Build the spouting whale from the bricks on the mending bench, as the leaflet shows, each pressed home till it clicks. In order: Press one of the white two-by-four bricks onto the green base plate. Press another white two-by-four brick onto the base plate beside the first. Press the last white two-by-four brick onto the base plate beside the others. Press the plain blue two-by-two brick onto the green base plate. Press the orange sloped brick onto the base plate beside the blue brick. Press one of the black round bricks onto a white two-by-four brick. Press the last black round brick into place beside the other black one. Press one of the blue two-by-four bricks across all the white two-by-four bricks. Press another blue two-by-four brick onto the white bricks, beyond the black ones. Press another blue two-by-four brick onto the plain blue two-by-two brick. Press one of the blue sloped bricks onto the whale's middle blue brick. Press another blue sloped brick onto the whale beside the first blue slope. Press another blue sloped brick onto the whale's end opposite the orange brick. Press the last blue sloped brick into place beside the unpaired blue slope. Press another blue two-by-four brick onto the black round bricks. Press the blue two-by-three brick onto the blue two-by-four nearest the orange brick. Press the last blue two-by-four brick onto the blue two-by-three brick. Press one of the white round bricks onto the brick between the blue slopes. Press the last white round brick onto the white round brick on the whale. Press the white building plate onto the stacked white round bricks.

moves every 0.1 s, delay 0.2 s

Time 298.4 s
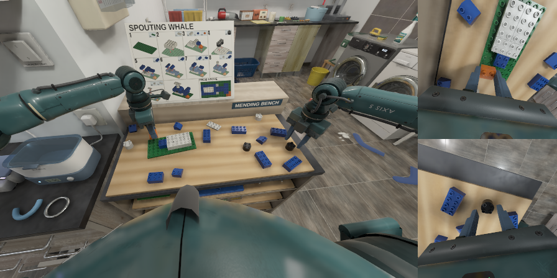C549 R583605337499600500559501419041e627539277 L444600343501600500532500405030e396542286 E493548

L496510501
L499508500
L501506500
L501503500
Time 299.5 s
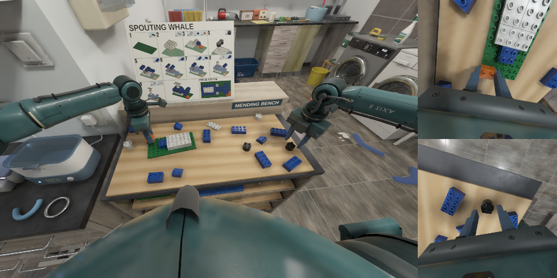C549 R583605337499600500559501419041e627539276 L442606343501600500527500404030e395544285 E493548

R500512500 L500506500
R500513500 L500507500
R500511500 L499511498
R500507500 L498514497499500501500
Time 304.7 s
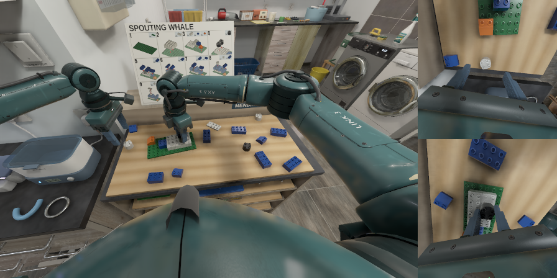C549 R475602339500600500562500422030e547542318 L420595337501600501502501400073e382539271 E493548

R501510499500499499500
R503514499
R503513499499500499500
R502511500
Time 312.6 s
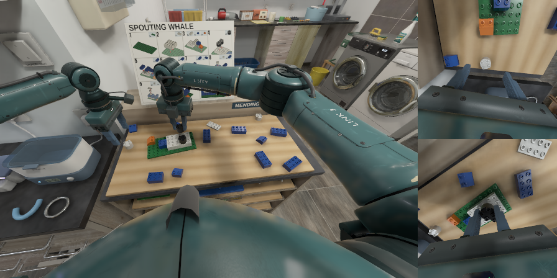C549 R472597348500600500599500489030e541539317 L420594337501600501502501400073e382539271 E493548

hold
hold
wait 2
R500505500
R500511500
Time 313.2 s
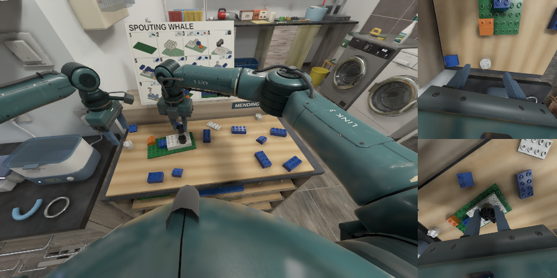C549 R473597348500600500599500489030e541539317 L420594337501600501502501400073e382539271 E493548

R500513499
R500510498
R500508498
R501508500
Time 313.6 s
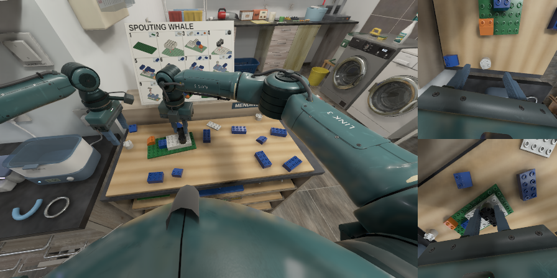C549 R473601347500600500599500489030e541541317 L420594337501600501502501400073e382539271 E493548

R501511500
R502513500
R502513499499500499500
hold
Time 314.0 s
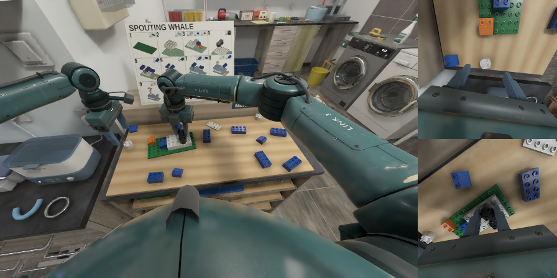C549 R473604347500600501599501489030e541543317 L420594337501600501502501400073e382539272 E493548

R501506500
R500502500499500500500
R500501500
hold
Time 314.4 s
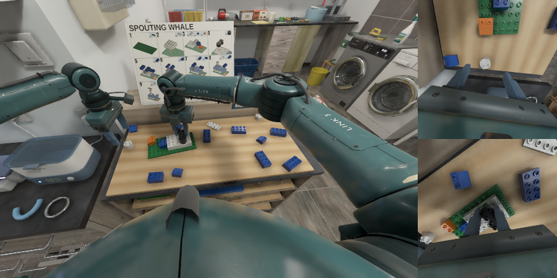C549 R473604347500600500599500489030e541543317 L420595337501600501502501400073e382539272 E493548

hold
R500500500500500500540
R500500500500500500540 L501500500
R500499500500500500540 L503500501
R500498500500501500540 L507500502
R501493499500505500540 L514499503
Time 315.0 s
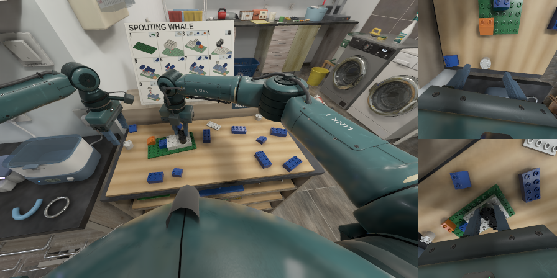C549 R473604347500600500599500489030e542543317 L420594337501600501502501400073e382539272 E493548

R504488498500510500539 L523499504
R514483495500514500500 L533499505
R524481492500516500500 L540500507
R535483488499517500500 L544499508
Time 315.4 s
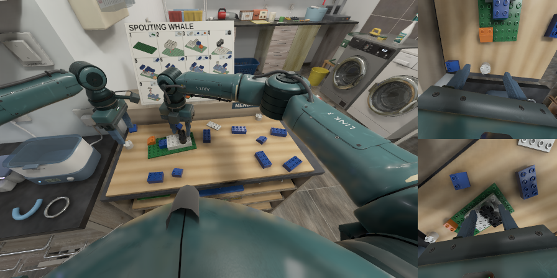C549 R474601347500600500598500479057e545540318 L427594338501600501502501400073e386539277 E493548

R543488485499517500500 L544499508
R547492483500517500500 L544500508e527495523
R548495483500517500500 L544501508500500500500
R548498483499517500500 L543500508
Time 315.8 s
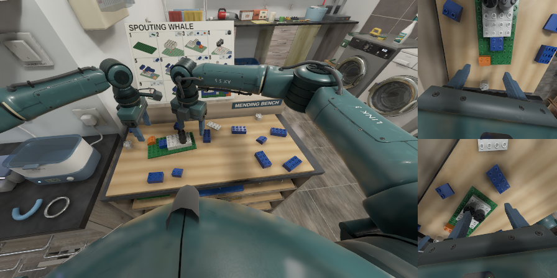C549 R490594341500600500590500456074e564537319 L445594342501600501502501400073e397539287 E493548

R549501482499517500500 L543501507
R549503482499517500500 L544502507
R549504482499517500500 L544503508
R549505483499517499500e545500478 L544503508
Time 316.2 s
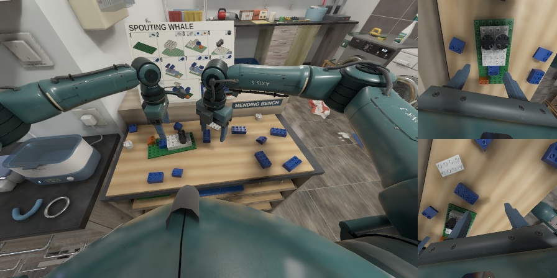C549 R510594334499600500576501435074e586537314 L463594345500600500502500400073e410539295 E493548

R548507483500517499500e544499475 L543504508
R548508483500517500500e543500471 L543506507
R547510483499517500500 L542508507
R542511485499517500500 L537509507
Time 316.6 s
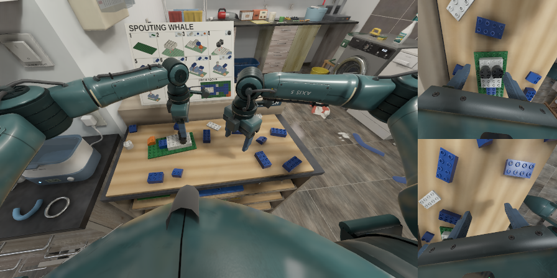C549 R530596327499600500557500418074e605538303 L482596349500600500502500400073e427541301 E493548

R535513487499516499500 L530511506
R525513492500513499500 L520513504
R515513495500509499500 L512513502
R507510498500505500500 L505510501
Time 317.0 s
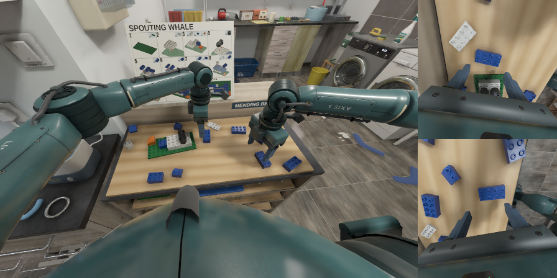C549 R547601321499600499536500407074e617539292 L496600351500600500502500400073e440543303 E493548

R502506499500502500500 L501507500
hold
hold
hold
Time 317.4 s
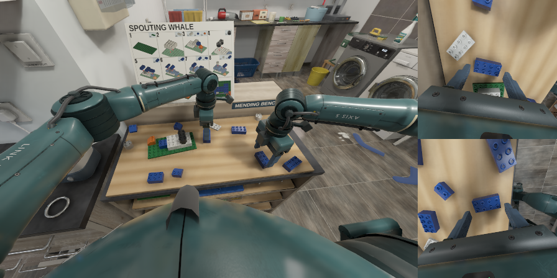C549 R550605320499600500530500405074e618541290 L498604352501600500502500400073e441545303 E493548

L500503500500500500497
L500507500e501501500
L500511500e502503500
L500512500e502504500
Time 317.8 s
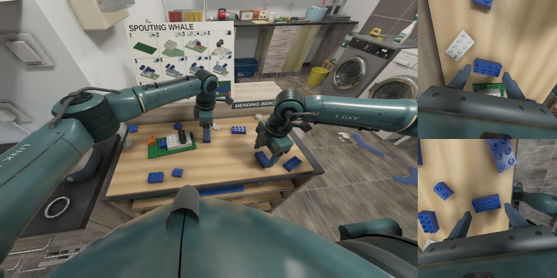C549 R550605320500600500530500405074e618541290 L498606352501600500502500400070e441546303 E493548

L500511500
L500508500
L500504500
hold
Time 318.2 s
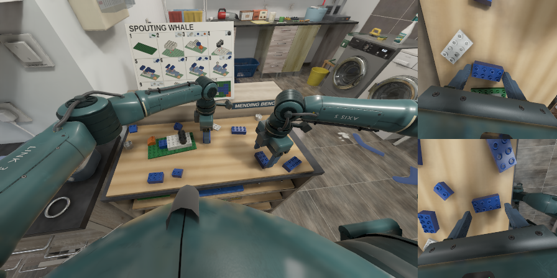C549 R550605320500600500530500405074e618541290 L498610352501600501502501400070e442547303 E493548

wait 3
L500500500500500500460
L500500500500500500460
L500500500500500500460
L500500500500500500490
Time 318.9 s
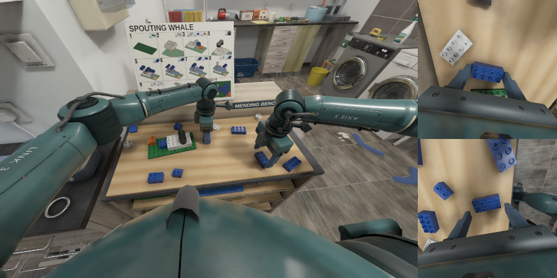C549 R550605320500600500530500405074e618541290 L498611352501600501502501400063e442548302 E493548

L500500500500500500490
L500500500500500500490
L500496500
L500491500
L497484499500499500500
L492478498500497500500
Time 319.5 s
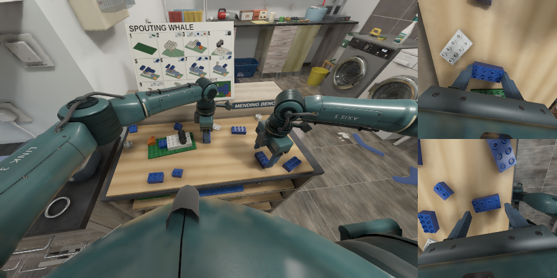C549 R550605320500600500530500405074e618541290 L498609352501600501502501400062e442547303 E493548

L483474496500495500500
L473474493500494500500
L465477490499493500500
L461481488499493500500e459487492
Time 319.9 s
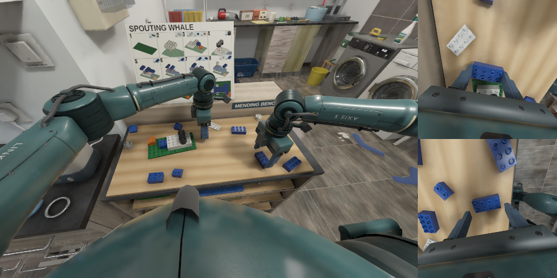C549 R550605320499600500530500405074e618541290 L495602351500600501506501400062e437543303 E493548

L460486488499493500500
L461491488500494500500
L465495490500494500500
L471499492500493500500
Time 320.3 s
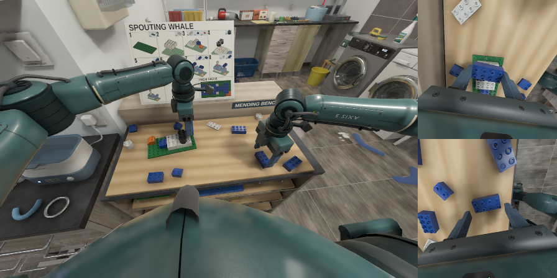C549 R550604320499600500530500405074e618540290 L478592345501600501517500401062e416538298 E493548

L480504494499494500500
L488508496499495501500
L493509498
L498509500500499500500
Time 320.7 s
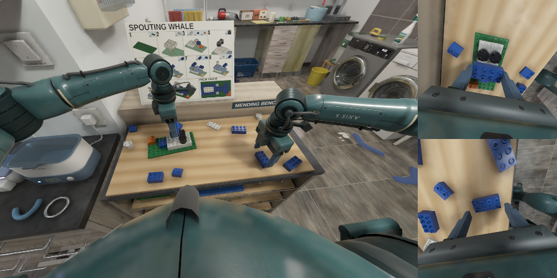C549 R550604320500600500530500405074e618540290 L467592342501600500526500403062e408539294 E493548

L500508500
L500506500
L500504500
hold
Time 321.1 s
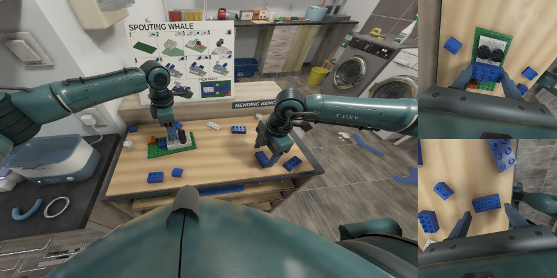C549 R550604320500600500530500405074e618540290 L466596342501600500527500404062e408540294 E493548

hold
hold
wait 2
R500504500500500500496 L500505500
R500507500 L500511500
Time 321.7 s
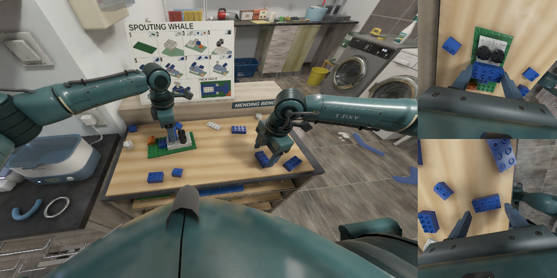C549 R550604320500600500530500405074e618540290 L466597342501600500527500404062e408541294 E493548

R500510500 L501513500
R500510500 L502510500
R500509500 L502508500
R500507500 L500509500
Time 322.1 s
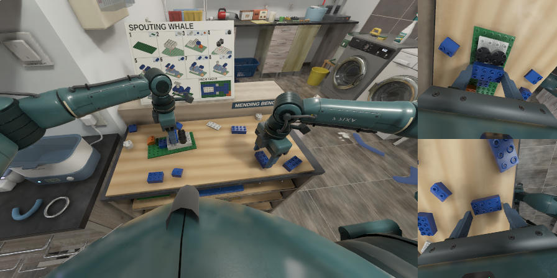C549 R550608320500600499530500405070e618542290 L466601342501600500527500404062e408543294 E493548

R500505500 L498515499499500501500
R500504500 L497520497499500502500e503505501
L497521497
L497517497
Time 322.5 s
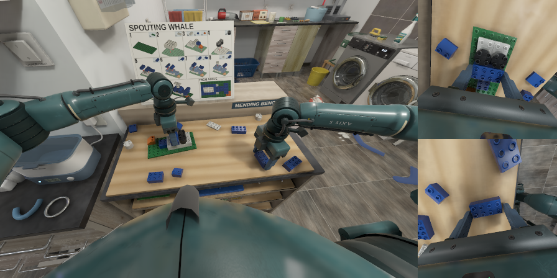C549 R550611320499600500530500405070e618543291 L466604342500600500527500404062e408544295 E493548

L498510498499500501500
L500502500500500500500
L500501500
L500500500
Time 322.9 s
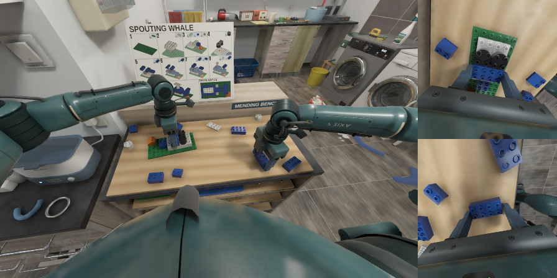C549 R550611320499600500530500405070e618543291 L466604342500600500527500404062e408544294 E493548

hold
hold
R500500500500500500460 L500500500500500500510
R500500500500500500460 L500499500500500500508
R500500500500500500460
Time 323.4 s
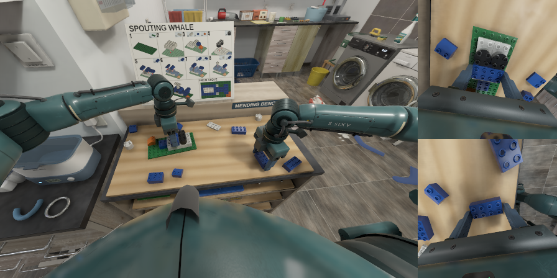C549 R550611320499600500530500405070e618543291 L466604342500600500527500404062e408544294 E493548

R500499500500500500490 L500497500
R500494500500500500490 L500490500
R499488501500500500490 L500483500500499500500
R492481503 L499481496500495500500
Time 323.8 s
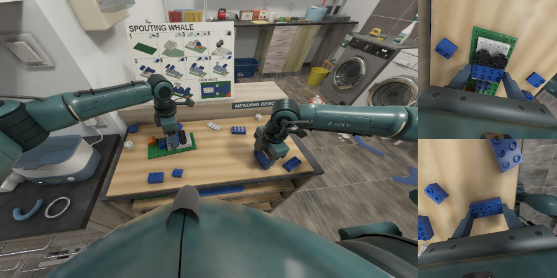C549 R550611320499600499530500405062e618543291 L466603342500600500527500404070e408543294 E493548

R483476506 L498483489500490500500
R470476511 L496487481500485500500
R460478515 L494491475500483500500
R455482516500501500500e461492533 L493494471500483500500e481494489
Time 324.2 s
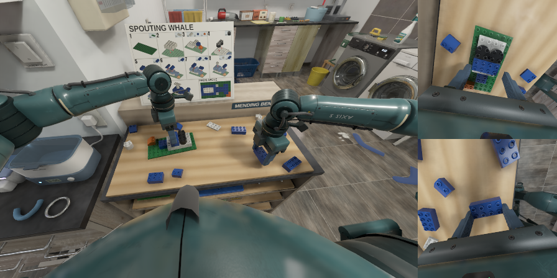C549 R545602322500600500530500405062e613540296 L466596339500600501537501407070e405540292 E493548

R453485517e459492531 L493496470500482500500
R453489517e458492527 L494498470499482500500
R452491517e457494524 L494499469499482500500
R452493517 L494500469500483500500
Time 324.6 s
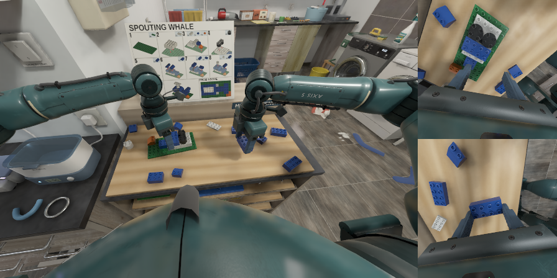C549 R526595329500600499529499404062e596537309 L463593326500600501559501420070e398538288 E493548

R452493518 L494500470500482500500
R453495517500501501500 L494501471500482500500
R453497517 L493502470499483500500
R455499516501501500500 L494502469499483500500
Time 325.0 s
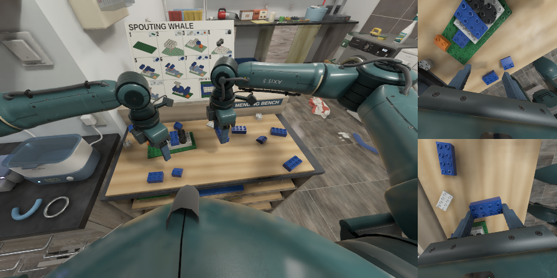C549 R506591336500600499529499404062e576535317 L461592313500600501578501438070e392538282 E493548

R458501515 L494502470499482500500
R466504513 L494502472500482500500
R473506511 L495502474500482500500
R482508507 L496502479499483499500
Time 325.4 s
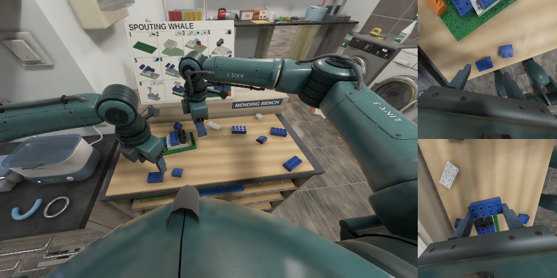C549 R487591342500600500528500404062e557535319 L458593301500600501591501460070e387539277 E493548

R489509504 L497502484499483499500
R496510502 L498502489500486500500
R499510501 L499501493500490501500e497498498
R501507501 Le499495500
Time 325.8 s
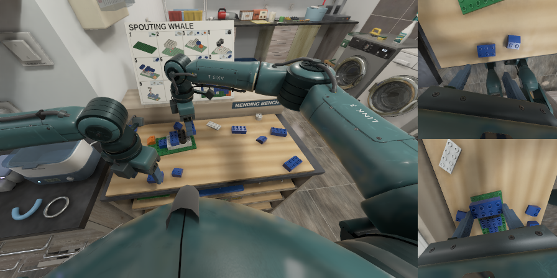C549 R480594345500600500528500404062e551537319 L457594292501600500599500484070e384540274 E493548

R500505500 L500500499500498500500
L500500500
R500500500
hold
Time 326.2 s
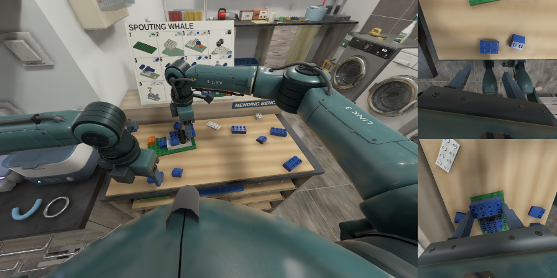C549 R480597345500600500528500404062e551538319 L456594291500600500600500490070e384539274 E493548

hold
hold
R500505500
R500511500500501501500
R499513499
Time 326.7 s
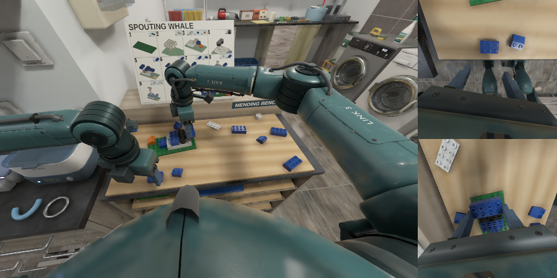C549 R480597345500600500528500404062e551538319 L456594291500600500600500490070e384539274 E493548

R499510499
R498508499
R499509500
R501511500500500499500
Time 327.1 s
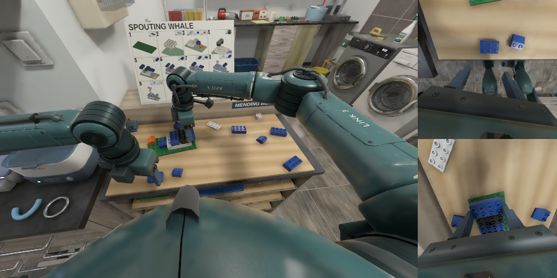C549 R480602345499600500527500404062e551541319 L456594291500600500600500490070e384539274 E493548

R503513500499500498500
R503514500
R502511500
R501506500499500500500
